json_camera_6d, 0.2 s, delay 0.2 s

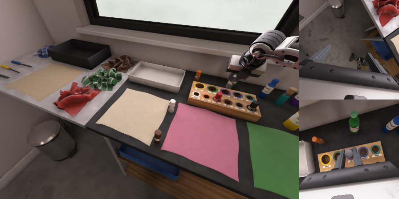R 375 -97 547, 20 28 94, 92 28 -28, 23. L -472 85 240, -8 51 86, 95 -21 22, 110. Base. Head -8 45. Camera 437, 0 -71 -71
{"right": {"position": [0.375, -0.097, 0.547], "rotation": [0.338, -0.919, 0.202, 0.920, 0.278, -0.276], "gripper": 0.023}, "left": {"position": [-0.472, 0.085, 0.240], "rotation": [-0.294, -0.833, 0.468, 0.952, -0.214, 0.217], "gripper": 0.110}, "base": [0.000, 0.000, 0.000], "head": [-0.138, 0.786]}

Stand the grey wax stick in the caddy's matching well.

{"right": {"position": [0.389, -0.044, 0.497], "rotation": [0.339, -0.917, 0.210, 0.920, 0.277, -0.277], "gripper": 0.020}, "left": {"position": [-0.472, 0.085, 0.240], "rotation": [-0.294, -0.834, 0.468, 0.952, -0.214, 0.217], "gripper": 0.110}, "base": [0.000, 0.000, 0.000], "head": [-0.138, 0.786]}
